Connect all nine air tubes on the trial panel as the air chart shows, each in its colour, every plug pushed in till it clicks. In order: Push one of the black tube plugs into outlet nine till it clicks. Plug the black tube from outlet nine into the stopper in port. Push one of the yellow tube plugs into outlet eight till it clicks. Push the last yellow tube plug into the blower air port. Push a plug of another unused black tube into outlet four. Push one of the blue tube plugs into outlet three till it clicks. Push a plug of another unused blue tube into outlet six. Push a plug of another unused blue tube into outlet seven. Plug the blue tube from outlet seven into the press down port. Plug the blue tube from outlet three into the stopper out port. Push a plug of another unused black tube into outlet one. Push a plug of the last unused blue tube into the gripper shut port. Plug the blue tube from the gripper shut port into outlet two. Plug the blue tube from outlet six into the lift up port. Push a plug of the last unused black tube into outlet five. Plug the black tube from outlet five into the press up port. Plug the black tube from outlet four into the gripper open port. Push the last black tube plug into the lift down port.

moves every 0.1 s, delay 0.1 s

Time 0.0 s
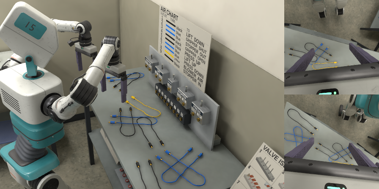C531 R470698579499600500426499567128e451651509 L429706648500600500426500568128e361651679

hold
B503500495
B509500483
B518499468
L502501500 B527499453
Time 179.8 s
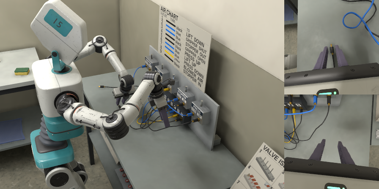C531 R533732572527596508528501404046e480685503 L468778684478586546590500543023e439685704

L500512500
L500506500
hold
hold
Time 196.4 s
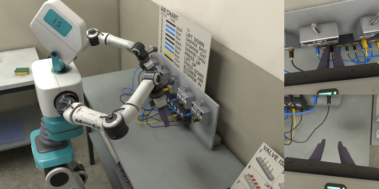C531 R533732572527596508528501404046e479685503 L527742698544587520540501408014e428678715

hold
hold
L499499500500500500500
hold
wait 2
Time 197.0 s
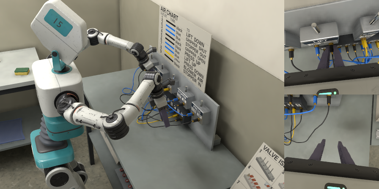C531 R533732572527596508528501404046e479685503 L527742698546586520540500408014e427678716

L500500500
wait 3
R499499500500501500509 L499500500500500500511
R494496497499500501500
R486492494499500502540
R475485490499500505540 L499500500500500501500
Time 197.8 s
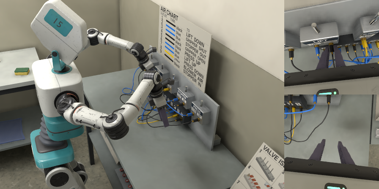C531 R531731571526596507528500404046e479685503 L527742698546586520540500408025e427678716

R466479486498500508540
R465479486498500509524
R469482488498500507500 L500499500
R478487491499500504500 L496492498
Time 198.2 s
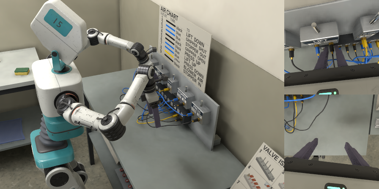C531 R518722566516599505528501404100e476684500 L526742698545587520540501408025e428678716

R487493494 L488484497
R494497497 L474477501500500501500
R497499499 L460474506499499502500
L451476513498498504500
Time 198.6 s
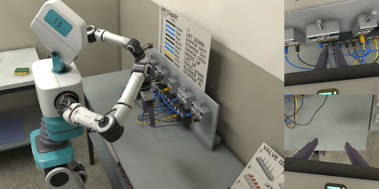C531 R513720563514599505528501404100e474684498 L518734698545587520540501408025e423674718

L446482517497497507511
L445487519496497508500
L445490521496497509536
L445492522496496510500e464499516
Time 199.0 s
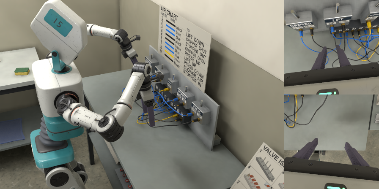C531 R513720563514599505528501404100e474684498 L495726704537591518543500410046e407671728

L445493522496496510530e464501514
L445493522496496510500e464504513
L445493523495496510518e464508512
L445493523495496510500e463511511
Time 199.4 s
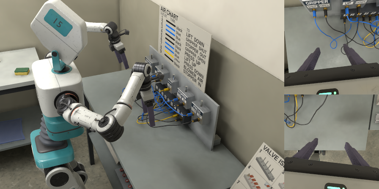C531 R513719563513599505528501404100e474684498 L471723713524596513548500413097e390672734

L446493522496497509500e464512509
L452494519497498507500
L460496516498498505500
L472497511
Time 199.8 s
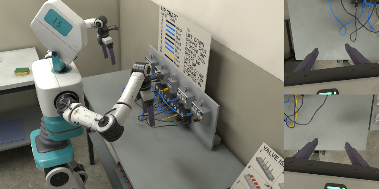C531 R513719563514599505528501404100e474684498 L449720721514599508552500414100e374677738

L483498507
L493499503
L498500501
hold
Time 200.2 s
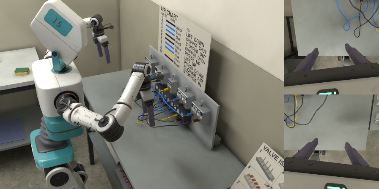C531 R513720563514599504528501404100e474684498 L443719724512599508552500415100e367681739

hold
hold
hold
hold
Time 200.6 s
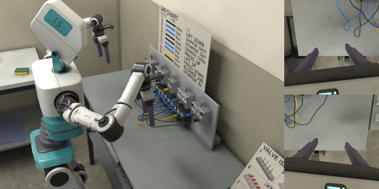C531 R513720563514599504528501404100e474684498 L442719724512599508552500415100e368681739

hold
hold
hold
hold
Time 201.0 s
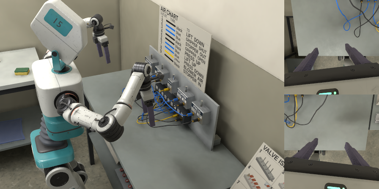C531 R513720563514599504528501404100e474684498 L442719724512599508553500415100e368681739

done
